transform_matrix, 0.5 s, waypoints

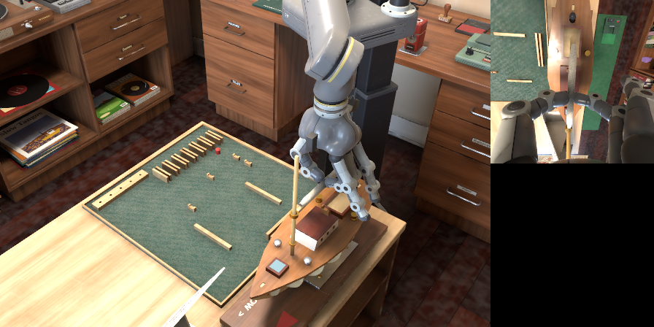R 401 528 1092, -1 2 -100, -39 92 2, 5, tips 0 -17 158, 30 95 177, 0 11 160, -30 106 172. Base. Camera 888 1158 1806, -34 -69 -64, -89 46 -2
matrix: -0.922 -0.386 -0.012 0.401 -0.386 0.922 0.022 0.528 0.003 0.025 -1.000 1.092; gripper: 0.005; thumb: 0.000 -0.017 0.158; index: 0.030 0.095 0.177; middle: 0.000 0.011 0.160; ring: -0.030 0.106 0.172
base: 0.000 0.000 0.000

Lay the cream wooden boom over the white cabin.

matrix: -0.923 -0.385 -0.011 0.401 -0.386 0.922 0.022 0.528 0.002 0.025 -1.000 1.024; gripper: 0.000; thumb: 0.000 -0.012 0.156; index: 0.030 0.096 0.176; middle: 0.000 0.004 0.156; ring: -0.030 0.108 0.170
